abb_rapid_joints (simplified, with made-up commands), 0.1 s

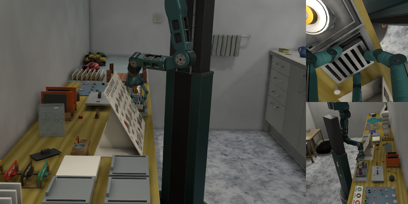R joints 77 -22 112 -24 -64 -150, 67 -194 72, -13 15 -98, 27 96 11, 54, tips 0 -41 152, 21 12 149, -36 21 152. Torso joints 836. Base. Camera 1470 1143 620, -72 -63 -27, -66 75 3
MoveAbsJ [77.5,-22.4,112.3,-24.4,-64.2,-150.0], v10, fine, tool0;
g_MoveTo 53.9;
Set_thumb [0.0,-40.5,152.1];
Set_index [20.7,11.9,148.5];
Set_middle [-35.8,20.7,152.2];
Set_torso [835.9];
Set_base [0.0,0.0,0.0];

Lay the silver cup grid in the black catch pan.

MoveAbsJ [77.5,-22.3,111.5,-24.5,-63.5,-149.7], v40, fine, tool0;
g_MoveTo 39.4;
Set_thumb [0.0,-27.6,149.2];
Set_index [21.0,12.2,148.0];
Set_middle [-20.7,11.6,148.2];
Set_base [-0.2,0.0,0.0];
